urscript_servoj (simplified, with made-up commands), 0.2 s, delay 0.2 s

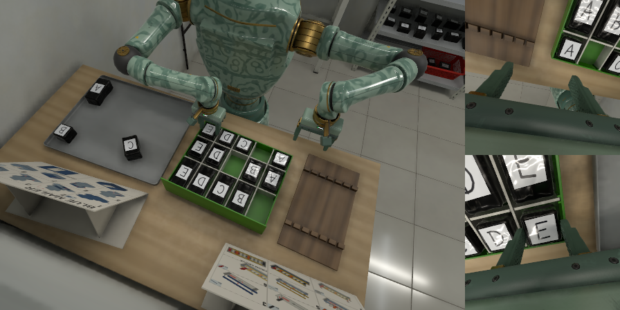R joints 95 13 -89 107 -133 111 60, 421 5 59, 0 0 -100, -4 -100 0, 56. L joints 147 75 -123 121 -114 114 6, 415 360 180, 0 0 -100, 0 -100 0, 89. Torso joints 227. Base. Camera 937 265 880, -47 -15 -87, -37 93 4
right: servoj([1.6661, 0.2330, -1.5518, 1.8670, -2.3295, 1.9427, 1.0435])
right: rq_move(126)
left: servoj([2.5619, 1.3071, -2.1394, 2.1175, -1.9861, 1.9967, 0.1036])
left: rq_move(49)
set_torso([0.227])
set_base([0.000, 0.000, 0.0000])

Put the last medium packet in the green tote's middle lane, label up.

right: servoj([1.6609, 0.2319, -1.5554, 1.8638, -2.3319, 1.9389, 1.0441])
right: rq_move(91)
